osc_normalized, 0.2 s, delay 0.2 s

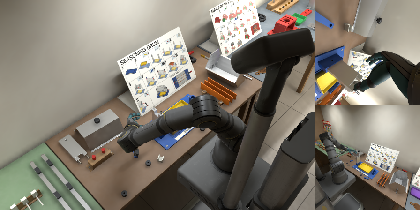R 402 148 159, -2 -92 -40, 99 4 -13, 69, tips 13 -2 104, 20 80 105, 5 80 106. Base. Camera -234 685 1116, 50 -48 -72, -70 -71 -1

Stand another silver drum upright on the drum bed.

[0.032, 0.229, -0.081, 0.101, 0.305, 0.207, -0.72, 0.000, 0.000, 0.000, 0.000, 0.000, 0.000, 0.000, 0.000, 0.000, 0.000, 0.000, 0.000]
